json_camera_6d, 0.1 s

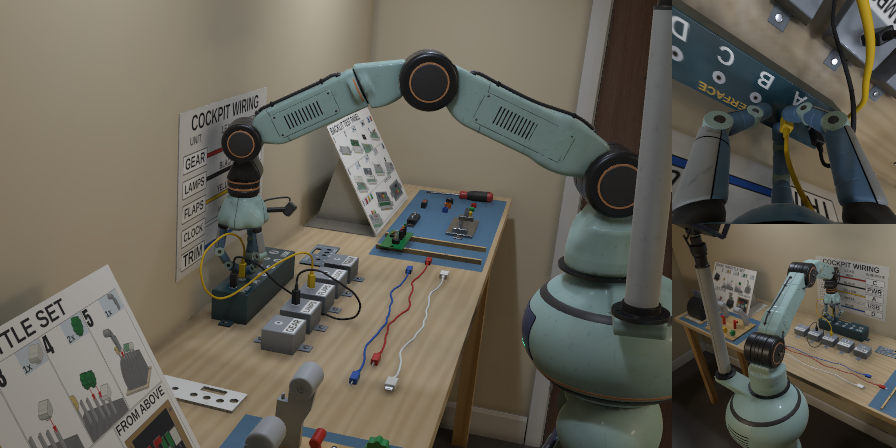R -177 85 1615, -4 95 32, -24 30 -92, 16, tips 0 -24 146, 12 0 142, -12 0 142. Base. Camera 636, 7 -96 -29
{"arm": {"position": [-0.177, 0.085, 1.615], "rotation": [0.970, 0.113, -0.217, -0.242, 0.299, -0.923], "gripper": 0.016, "thumb": [0.000, -0.024, 0.146], "index": [0.012, 0.000, 0.142], "middle": [-0.012, 0.000, 0.142]}, "base": [0.000, 0.000, 0.000]}

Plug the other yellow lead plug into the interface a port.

{"arm": {"position": [-0.178, 0.094, 1.616], "rotation": [0.970, 0.109, -0.218, -0.242, 0.301, -0.923], "gripper": 0.001, "thumb": [0.000, -0.024, 0.147], "index": [-0.003, 0.001, 0.136], "middle": [0.003, 0.001, 0.136]}, "base": [0.000, 0.000, 0.000]}
